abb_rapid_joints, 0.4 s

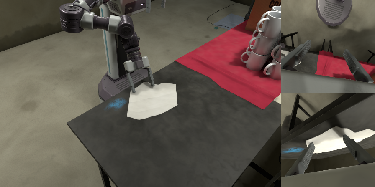R joints 92 58 -101 115 -67 -40 157, 575 -350 754, 60 -17 -78, 27 96 0, 90. L joints 135 8 -87 123 -69 42 -146, 309 -15 970, 0 0 -100, 0 100 0, 104. Torso joints 540. Camera 1112 -846 1407, -54 48 -69, 67 75 0
T_ROB_R: MoveAbsJ [92.1,57.9,-101.3,114.8,-66.7,-39.7,156.9], vmax, fine, tool0;
T_ROB_R: g_MoveTo 90.4;
T_ROB_L: MoveAbsJ [135.0,8.1,-86.5,123.1,-69.5,41.5,-145.7], vmax, fine, tool0;
T_ROB_L: g_MoveTo 104.0;
Set_torso [539.9];

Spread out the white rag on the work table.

T_ROB_R: MoveAbsJ [95.2,51.0,-99.5,106.6,-74.2,-30.2,163.9], vmax, fine, tool0;
T_ROB_R: g_MoveTo 80.4;
T_ROB_L: MoveAbsJ [135.0,8.2,-86.5,123.1,-69.5,41.6,-145.8], vmax, fine, tool0;
